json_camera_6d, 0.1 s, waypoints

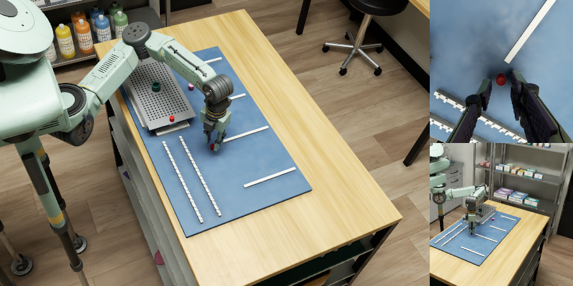R -6 -8 1565, -6 61 79, 86 44 -27, 29. Base. Camera 1289, 6 -61 -79
{"arm": {"position": [-0.006, -0.008, 1.565], "rotation": [0.511, -0.663, 0.547, 0.858, 0.438, -0.269], "gripper": 0.029}, "base": [0.000, 0.000, 0.000]}

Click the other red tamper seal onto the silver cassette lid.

{"arm": {"position": [-0.006, -0.003, 1.571], "rotation": [0.510, -0.664, 0.547, 0.858, 0.435, -0.272], "gripper": 0.029}, "base": [0.000, 0.000, 0.000]}
